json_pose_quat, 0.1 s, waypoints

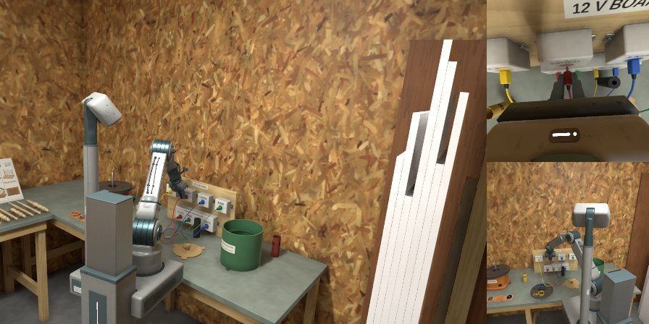R 676 193 214, 48 -10 -87, -21 -98 0, 14. Base. Camera -1053 -821 892, 91 34 -22, 37 -93 8
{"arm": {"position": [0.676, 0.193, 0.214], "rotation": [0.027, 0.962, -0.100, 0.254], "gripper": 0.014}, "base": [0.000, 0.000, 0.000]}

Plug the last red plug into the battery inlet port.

{"arm": {"position": [0.692, 0.189, 0.214], "rotation": [0.030, 0.961, -0.106, 0.254], "gripper": 0.000}}
